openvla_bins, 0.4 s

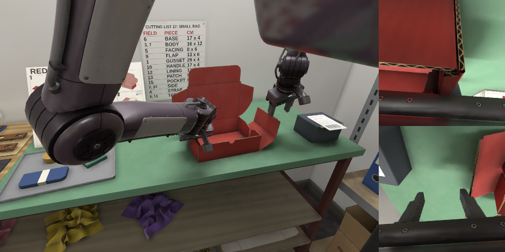R 339 -54 769, 14 60 79, -93 36 -11, 61. L 4 59 753, -16 48 87, -96 14 -25, 9. Base. Camera 434, 0 -88 -48

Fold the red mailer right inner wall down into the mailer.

56 146 116 114 108 165 143 128 128 128 128 128 128 18 128 128 128
